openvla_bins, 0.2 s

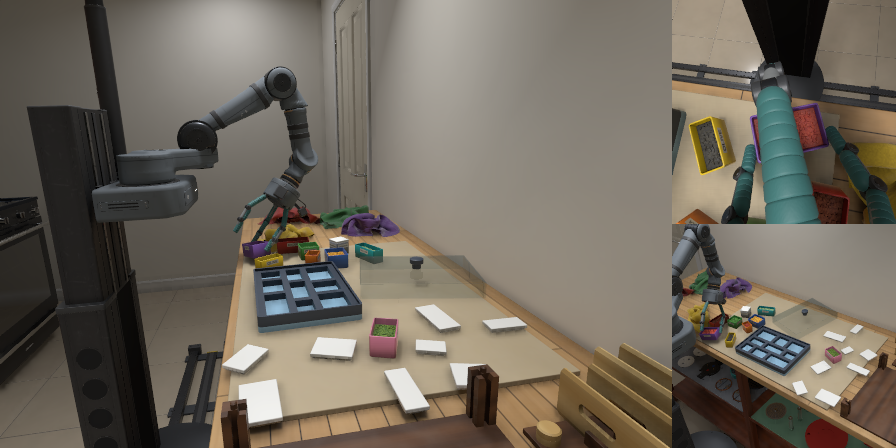R -254 50 1235, -51 85 -16, -80 -40 44, 107. Base. Camera 396, -3 -97 -23

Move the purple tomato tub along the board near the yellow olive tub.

129 130 127 136 127 131 194 128 128 128
